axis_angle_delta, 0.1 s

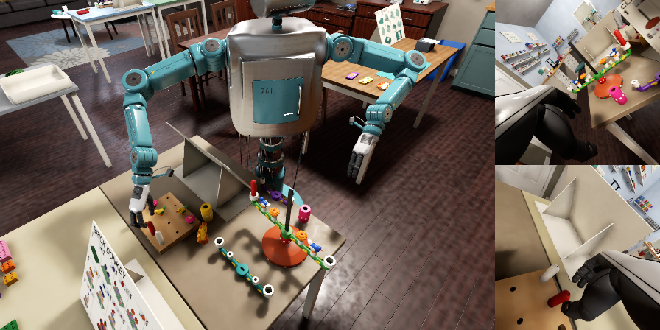R 501 -509 856, 0 0 -100, 94 -34 0, 38, tips 15 20 124, 21 73 126, 4 73 126. L 400 251 926, 21 -14 -97, -79 56 -26, 59, tips 15 -10 124, 21 -83 125, 4 -84 125. Base. Camera 1112 -171 1628, -74 3 -67, 7 100 -3

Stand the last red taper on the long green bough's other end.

right position: 0.0 0.2 -2.5; rotation: 1.00 -0.06 0.07 0.7; gripper: 2.6; thumb: 0.0 0.6 0.0; index: 0.0 -0.6 0.0; middle: 0.0 -0.6 0.0
left position: 0.0 0.0 0.0; gripper: 5.9; thumb: 0.0 0.1 0.0; index: 0.0 -0.1 0.0; middle: 0.0 0.0 0.0
base: 0.0 0.0 0.0
